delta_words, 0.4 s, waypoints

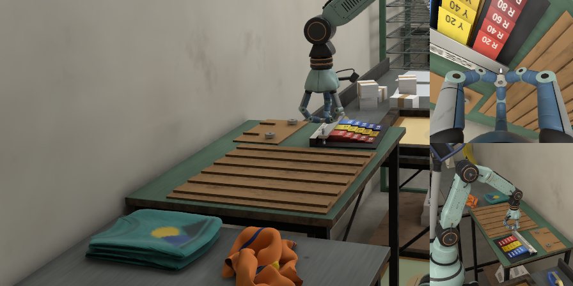R 261 491 1878, 1 100 -1, -37 0 -93, 17, tips 0 -17 132, 14 7 132, -15 8 132. Base. Camera 559, -2 27 96, 100 7 0

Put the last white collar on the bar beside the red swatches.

R down 13 near 1 tipaway 0 close 15t500503499i497498498m503498498 B500500500
